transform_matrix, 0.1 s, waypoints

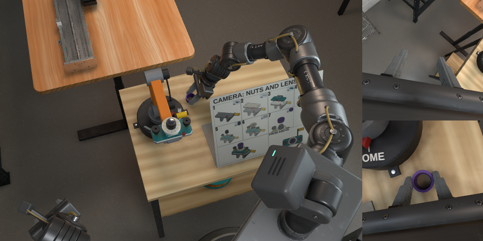R 593 -392 22, 34 37 -87, 73 -68 0, 40. L 547 292 357, 64 -7 -77, -10 -99 0, 60. Base. Camera 125 286 1308, 29 -39 -87, -79 -61 0
right matrix: 0.593 0.729 0.342 0.593 0.631 -0.684 0.366 -0.392 0.501 -0.001 -0.866 0.022; gripper: 0.040
left matrix: 0.763 -0.104 0.638 0.547 -0.079 -0.995 -0.067 0.292 0.641 0.001 -0.767 0.357; gripper: 0.060
base: 0.000 0.000 0.000

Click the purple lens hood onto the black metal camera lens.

right matrix: 0.594 0.729 0.341 0.593 0.631 -0.685 0.365 -0.393 0.499 -0.002 -0.866 0.023; gripper: 0.001
left matrix: 0.763 -0.104 0.638 0.547 -0.079 -0.995 -0.067 0.292 0.641 0.001 -0.767 0.356
